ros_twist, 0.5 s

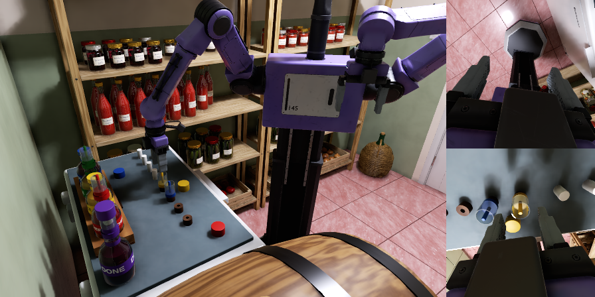R 306 -512 977, 0 0 -100, -75 -67 0, 54. L 321 103 1239, 0 0 -100, 0 -100 0, 94. Base. Camera 1154 -123 1522, -87 -16 -47, -18 98 0

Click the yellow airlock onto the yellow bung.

right_twist: {linear: {x: 0.000, y: 0.002, z: -0.011}, angular: {x: 0.00, y: 0.00, z: 0.00}}
right_gripper: {position: 0.054}
left_twist: {linear: {x: 0.000, y: 0.000, z: 0.000}, angular: {x: 0.00, y: 0.00, z: 0.00}}
left_gripper: {position: 0.094}
cmd_vel: {linear: {x: 0.000, y: 0.000}, angular: {z: 0.000}}
